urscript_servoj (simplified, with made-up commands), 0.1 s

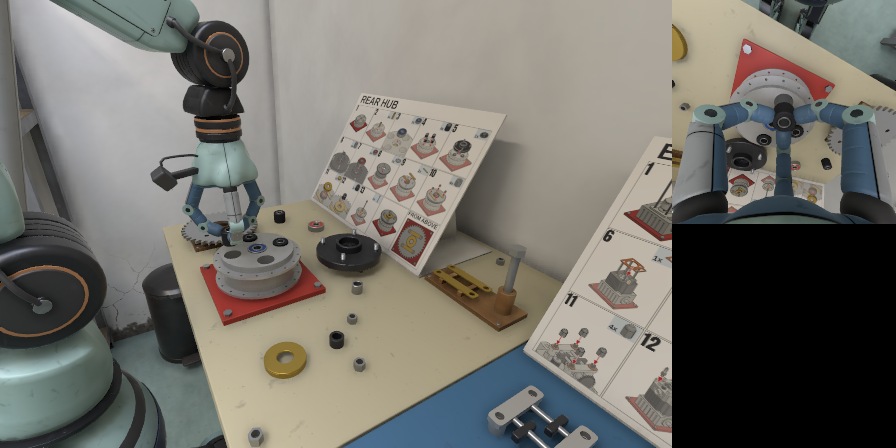R joints -10 -30 139 -2 60 -71, 196 34 95, 0 1 -100, 13 99 1, 20, tips 0 -20 132, 17 10 132, -13 7 131. Torso joints 126. Base. Camera 66 -462 345, 49 76 -42, 84 -54 1
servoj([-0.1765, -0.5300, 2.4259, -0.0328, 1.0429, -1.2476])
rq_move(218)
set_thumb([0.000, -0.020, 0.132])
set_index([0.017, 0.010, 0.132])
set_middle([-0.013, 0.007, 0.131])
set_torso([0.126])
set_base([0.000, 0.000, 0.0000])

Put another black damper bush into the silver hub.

servoj([-0.1747, -0.5265, 2.4361, -0.0377, 1.0333, -1.2469])
rq_move(245)
set_thumb([0.000, -0.014, 0.129])
set_index([0.008, 0.004, 0.127])
set_middle([-0.006, 0.004, 0.127])
